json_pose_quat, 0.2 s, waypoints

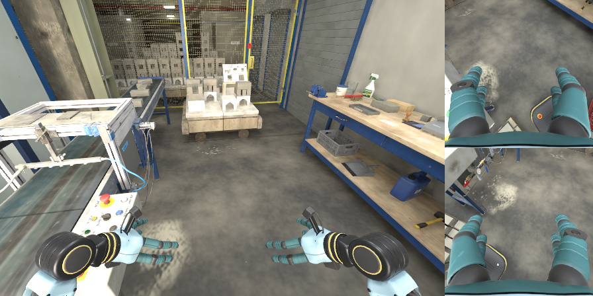R 451 -191 511, 58 40 -71, 56 -83 0, 112, tips 19 -66 131, 19 66 131, -19 66 131, -19 -66 131. L 451 192 511, 58 -40 -71, -56 -83 0, 112, tips 19 66 131, 19 -66 131, -19 -66 131, -19 66 131. Base. Head 0 31. Camera 142 0 1004, 85 0 -52, 0 -100 0
{"right": {"position": [0.451, -0.191, 0.511], "rotation": [0.113, -0.883, -0.273, -0.364], "gripper": 0.112, "thumb": [0.019, -0.066, 0.131], "index": [0.019, 0.066, 0.131], "middle": [-0.019, 0.066, 0.131], "ring": [-0.019, -0.066, 0.131]}, "left": {"position": [0.451, 0.192, 0.511], "rotation": [0.113, 0.885, -0.272, 0.362], "gripper": 0.112, "thumb": [0.019, 0.066, 0.131], "index": [0.019, -0.066, 0.131], "middle": [-0.019, -0.066, 0.131], "ring": [-0.019, 0.066, 0.131]}, "base": [0.000, 0.000, 0.000], "head": [-0.001, 0.549]}

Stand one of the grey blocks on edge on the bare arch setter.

{"base": [0.058, 0.001, 0.003]}
